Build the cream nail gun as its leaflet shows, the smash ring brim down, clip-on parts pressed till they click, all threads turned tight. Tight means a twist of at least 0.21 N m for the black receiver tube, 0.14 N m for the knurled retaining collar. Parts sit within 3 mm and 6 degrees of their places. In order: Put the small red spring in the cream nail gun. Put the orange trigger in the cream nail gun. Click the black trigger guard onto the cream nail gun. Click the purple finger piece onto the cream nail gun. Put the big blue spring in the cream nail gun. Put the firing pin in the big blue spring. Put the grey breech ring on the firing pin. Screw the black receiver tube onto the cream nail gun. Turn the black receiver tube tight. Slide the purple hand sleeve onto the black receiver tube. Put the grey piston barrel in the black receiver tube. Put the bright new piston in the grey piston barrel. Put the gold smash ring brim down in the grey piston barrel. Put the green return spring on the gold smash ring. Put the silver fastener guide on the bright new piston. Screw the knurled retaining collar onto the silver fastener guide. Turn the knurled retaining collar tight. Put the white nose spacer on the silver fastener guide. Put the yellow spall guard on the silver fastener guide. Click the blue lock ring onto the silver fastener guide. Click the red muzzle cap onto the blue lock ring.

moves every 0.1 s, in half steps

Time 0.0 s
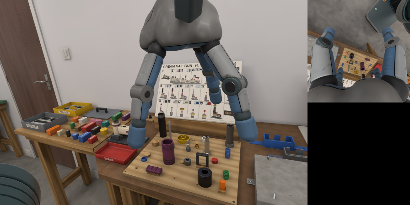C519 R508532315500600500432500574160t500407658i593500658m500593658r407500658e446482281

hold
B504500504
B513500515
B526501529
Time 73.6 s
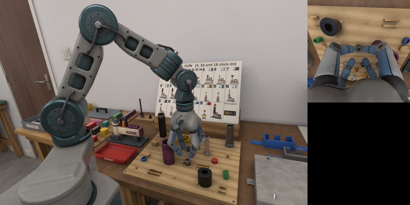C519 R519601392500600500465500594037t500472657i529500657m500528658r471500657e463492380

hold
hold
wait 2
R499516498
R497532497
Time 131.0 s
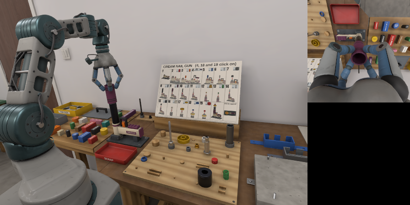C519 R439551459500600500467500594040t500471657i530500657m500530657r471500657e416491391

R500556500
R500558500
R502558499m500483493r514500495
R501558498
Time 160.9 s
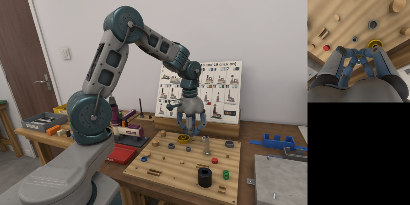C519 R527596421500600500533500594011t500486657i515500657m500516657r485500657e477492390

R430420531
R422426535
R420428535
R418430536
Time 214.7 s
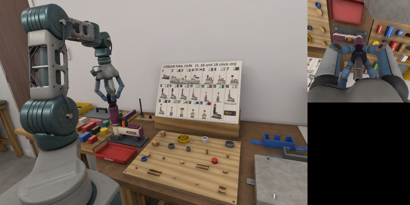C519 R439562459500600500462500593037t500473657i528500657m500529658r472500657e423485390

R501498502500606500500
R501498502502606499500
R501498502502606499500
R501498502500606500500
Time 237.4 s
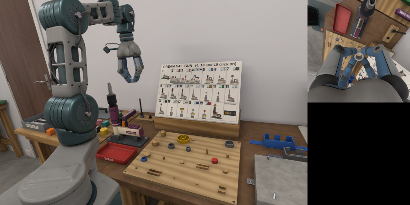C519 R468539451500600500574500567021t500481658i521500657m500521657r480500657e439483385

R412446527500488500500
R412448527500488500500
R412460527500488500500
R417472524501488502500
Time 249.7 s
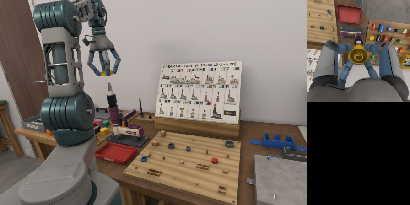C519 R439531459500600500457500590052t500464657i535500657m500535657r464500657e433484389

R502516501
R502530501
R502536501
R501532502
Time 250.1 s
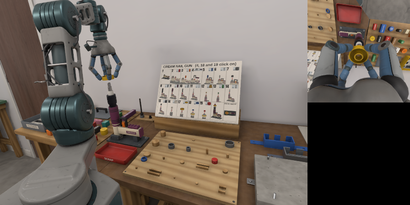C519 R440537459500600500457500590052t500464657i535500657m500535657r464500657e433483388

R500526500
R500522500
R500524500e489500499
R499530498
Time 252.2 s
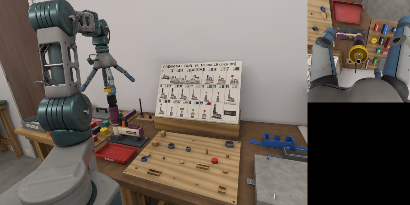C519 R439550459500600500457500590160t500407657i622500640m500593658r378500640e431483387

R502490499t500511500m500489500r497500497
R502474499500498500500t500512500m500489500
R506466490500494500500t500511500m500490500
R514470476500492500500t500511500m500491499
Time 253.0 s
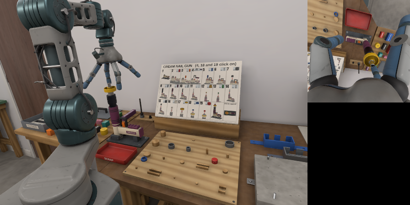C519 R450544444500600502448498585127t500435658i624500638m500581656r376500638e433482374

R554554415498490501500t500511500m500499500
R554574414494490500500t500511500m500490504
R546584416496484499500t500512500m500488506
R538592418491482498500t500512498m500481509
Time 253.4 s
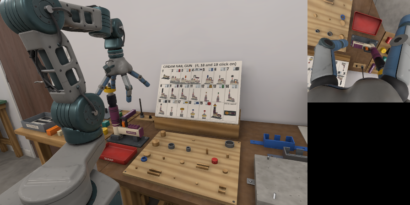C519 R461556431499600509445492583149t500449658i624500638m500618642r376500638e433483361

R543610410483480498500t500512487m500476513
R502498501500500500500t500499492m500440521r501500501 B500500500
R477478537t500473503m500428524 B500500498
Rt500475508m500470503
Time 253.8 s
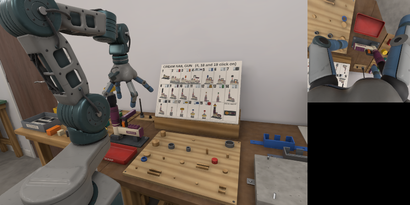C519 R462557430498599513445488582109t500440655i624500638m500568658r377500638e432484357

R490476517m500495499
R505500497t500494501m500505500
Rt500497501
R498498501
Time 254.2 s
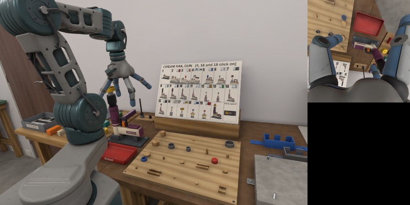C519 R462557430499599510445491583121t500429657i624500638m500570657r377500639e432484358

R503496497t500511500m500490500r499500499
R507490494498496501500t500512500m500488500
R509488487496494499500t500512500m500488500
R519500470496492499500t500512500m500488500
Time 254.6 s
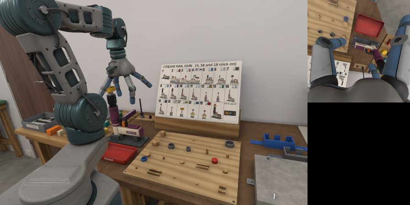C519 R463555428499600508442493581097t500442657i624500638m500558657r376500638e432484358

R529522453496492499500t500512500m500488500
R536548441496492499500t500512496m500488498
R536570439495492497500t500512485m500488488
R531588446495490497500t500512476m500488480
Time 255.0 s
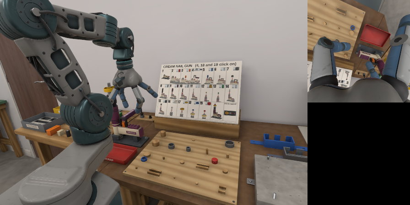C519 R470567416500600506437495578064t500459648i624500638m500543651r376500638e432485353

R524590457493490498500t500512476m500487473
R517572471t500511485m500489480e508492521
R512552482498496499500t500499500m500498498e479488545
R509544485498496499500t500502497i499500501m500499498r501500501e466486561
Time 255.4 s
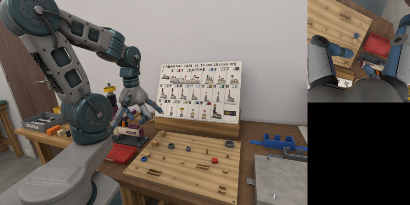C519 R474581410499600503433498574045t500468631i624500638m500533633r376500638e432484358

R508546483498496499500t500503498i500500499m500498497r500500501e478486559
R511560480497494497500t500502496m500498494e500486562
R514582476495492497500t500502499i501500499m500499497e525490570
R511588479495492497500m500497498e542500565
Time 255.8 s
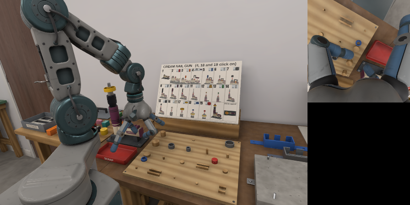C519 R476596405500600500430500571040t500471627i624500638m500531628r376500638e433481372

R507580486497494497500t500503499i499500501m500495498r501500501e547508554
R504560493t500501500i500500501m500499500r500500499e539510539
R501540498499498498500m500499500e526510526
R501522502r499500499e512508515
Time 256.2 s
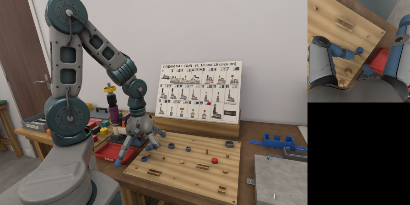C519 R477607404500600499428501569036t500473627i624500638m500528627r377500638e442483381

hold
hold
hold
hold
R498520501
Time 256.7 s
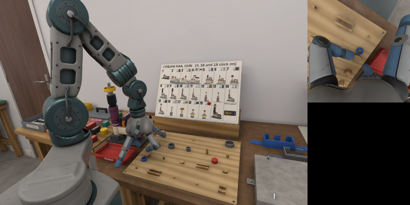C519 R477608404501600499428501569036t500473627i624500638m500528627r376500638e442483382

R498540501e525516523
R498548499e530524527
R498546499e529522523
R499538498e525520518
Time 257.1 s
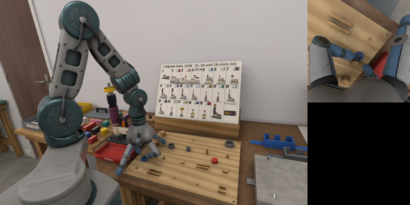C519 R477617404501600499428501569036t500473627i624500638m500528627r376500638e448488387

R500530500e516516512
Re506512507
R500508500r504500503
Rr505500505
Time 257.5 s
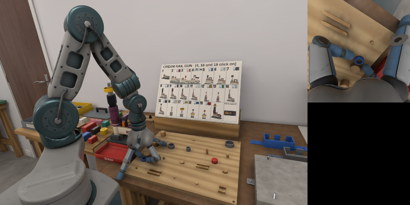C519 R477620404502600500428501569036t500473627i624500638m500528627r372500634e450490388

Rt500505500m500495500
Rr504500504
Rt500505500m500495500
Rt500505500m500495500
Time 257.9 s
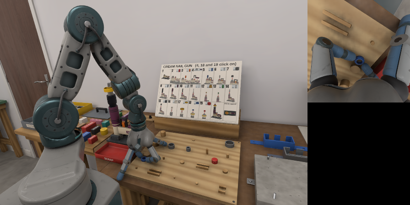C519 R477620404503600501428501569026t500478627i624500638m500523627r373500635e449489388

Rt500505500m500495500
Rt500505500m500495500
Rt500500499m500499500
Rt500501498i499500501m500499498r505500505
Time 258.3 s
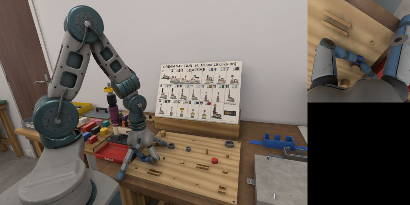C519 R477620404503600501428501569019t500481627i624500638m500520628r373500635e449489388

Ri496500504m500497497r506500506
Ri493500506
Ri493500506
Rt500501500i493500506m500499500r507500507
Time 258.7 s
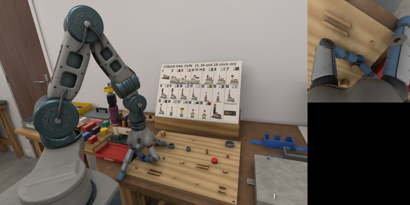C519 R477620404503600501428501569017t500482626i621500641m500518626r373500635e449489388

hold
Rt500502499i493500506m500498499
R500502500i492500506
R500494500i492500506m500497498
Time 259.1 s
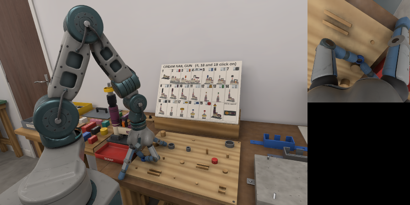C519 R477620404502600500428501569017t500482626i618500644m500518626r374500637e449489388

R498488501r507500507
R498486499i493500505r507500507e479498491
R499476498i493500505r508500506e474496486
R499462498i493500505r508500506e466488480
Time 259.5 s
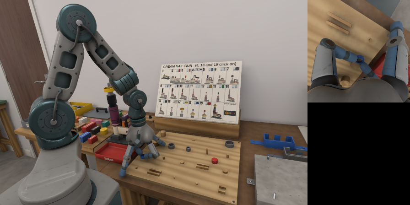C519 R477615404501600499428501569017t500482627i609500650m500518626r383500644e445488386

R498440507498506501500r507500505e448482474
R491418515498512501500i499500501r507500505
R482402525500518500500i503500498r507500505
R476398535501524502500r507500505
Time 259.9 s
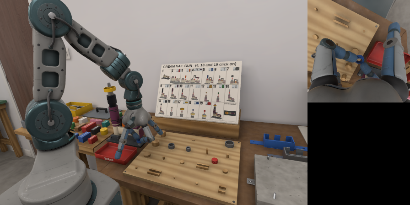C519 R474597408501600499435502576017t500482627i607500651m500518626r391500650e432484379

R470400543499526502500r507500504
R468404550499526502500
R466406552500526500500
R465408555500526500500r503500501
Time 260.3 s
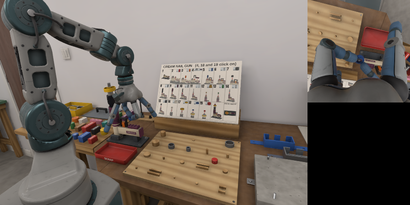C519 R467577418502600499451502587017t500482627i609500650m500518626r397500654e421482373

R463412555501526502500r504500502
R463416555501526502500
R466422552501524502500r504500502
R469432547501520502500
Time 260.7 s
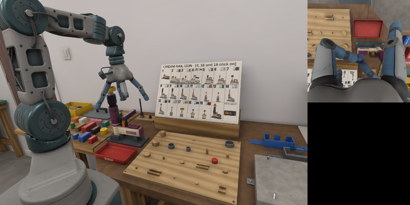C519 R460559429501600499467502595017t500482627i609500650m500518626r402500656e418482372

R472438544501518502500
R472440543501518502500
R472440543501518502500
R472442543501518502500
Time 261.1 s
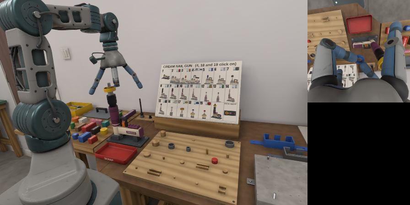C519 R454547438500600499480501598017t500482627i609500650m500518626r403500656e418482375

R477452539500516500500
R483470529500512500500
R486482524500508500500e519498516
R489484520498506501500e539496506
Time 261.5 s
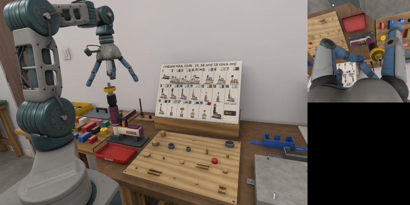C519 R449541444500600499488501599017t500482627i609500650m500518626r403500656e421482379

R492482523501506502500e564494498
R491480521501506502500e584496490
R483476523500508500500e575500501
R475468538500512500500e537502530
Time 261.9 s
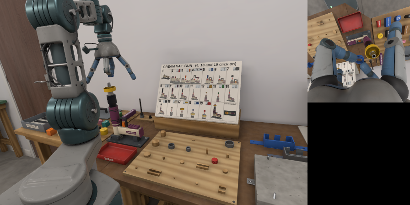C519 R446538449500600498494502600017t500482627i609500650m500518626r403500656e436481378

R466470552500516500500
R462490553500518500500
R471506541501518502500
R487512522502516501500
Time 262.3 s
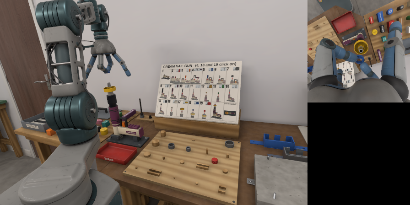C519 R440536458499600498507502600017t500482627i609500650m500518626r403500656e435483388

R494512508502512499500
R498508501
hold
hold
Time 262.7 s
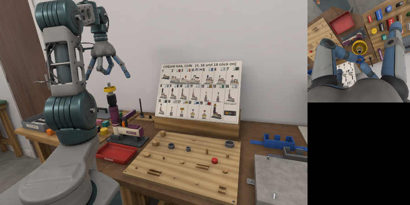C519 R440537459500600499511501599017t500482627i609500650m500518626r403500656e434483388

hold
hold
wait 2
R500508500
R499518502e481502505
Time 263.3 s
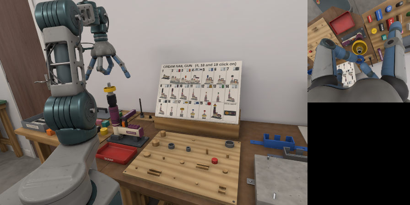C519 R440538459500600499511501599017t500482627i609500650m500518626r403500656e434483388

R499522504e461504508
R499526502e460504504
R501534498e477502498
R503534497e491500496
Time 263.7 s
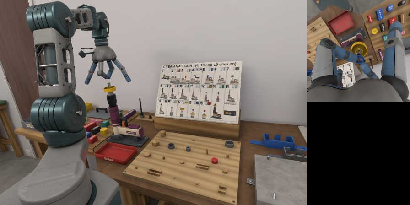C519 R440544459500600498510502599017t500482627i609500650m500518626r403500656e427484389

R500524500
R498520501
R500520500
R502520499
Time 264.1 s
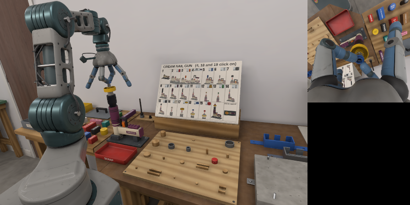C519 R440548459500600499511501599017t500482627i609500650m500518626r403500656e427484389

R500520500
R500514500
hold
hold
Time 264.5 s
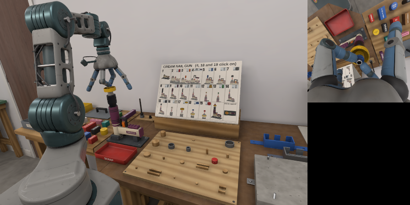C519 R440552459500600499511501599017t500482627i609500650m500518626r403500656e427484389

hold
R500504500t500503498i502500499m500494495r497500498
R500510500t500505496m500491492
R500512500t500506496i501500499r499500499
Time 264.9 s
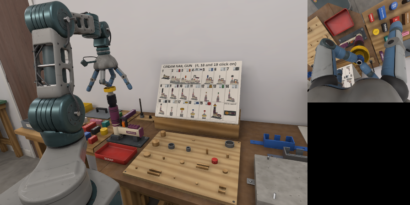C519 R440552459500600499511501599017t500482626i610500650m500518626r401500655e427484389

R500516500
R500520500i499500501r502500501
R500522500i496500503m500491494
R500522500
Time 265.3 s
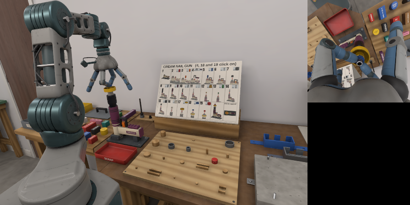C519 R440552459500600500511500599017t500483625i609500650m500519625r402500655e427484389

Ri499500500
hold
hold
R501510502
R501500502
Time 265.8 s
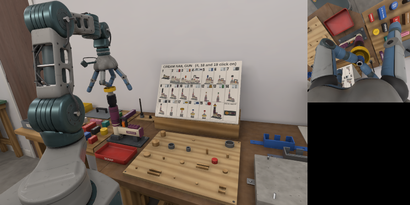C519 R440552459500600499511501599017t500483625i608500651m500519625r403500656e427484389

R501494502
R500488500
R500488500
Rt500507494i501500499m500490491
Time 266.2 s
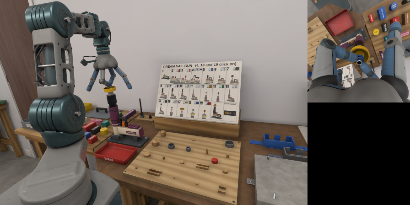C519 R440551459500600499511501599016t500483627i608500651m500518627r403500656e427484389

Rm500490491
hold
hold
Rt500503499m500496498
Rt500502500m500496499
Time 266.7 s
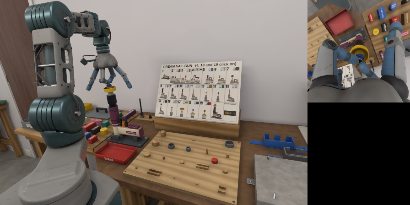C519 R440550459500600499511501599007t500487624i609500650m500513623r403500656e427484389

Rt500501500m500498499
Rt500500499m500500499
Rt500498499m500502499
Rt500495499m500505499
